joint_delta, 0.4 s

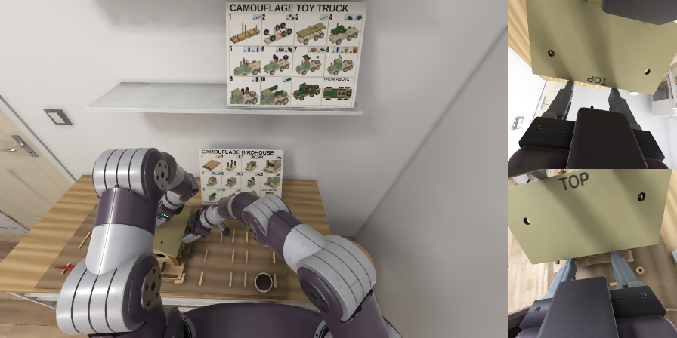R joints -40 40 51 49 80 34 -117, 417 267 153, 0 72 -70, 100 -1 0, 64. L joints 4 16 34 99 -62 47 -44, 422 358 252, 2 65 -76, -100 2 -1, 64. Torso joints 787. Base. Camera 25 3 867, 73 1 -69, 2 -100 0

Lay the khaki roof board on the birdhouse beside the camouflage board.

R494516495480514501497499 L509510507495495484506501 B500500500
